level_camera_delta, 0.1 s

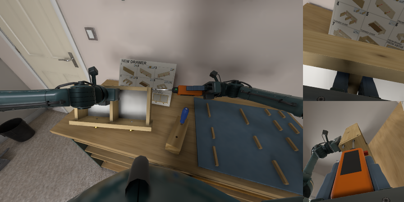R 170 287 397, -100 4 6, 7 74 67, 42. L -179 309 403, 10 56 82, 99 -1 -11, 14. Base. Head -5 42. Camera 549, 0 67 74, 100 0 0

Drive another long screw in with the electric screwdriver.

R484499497499498501490 L516495495500507499486 E499500
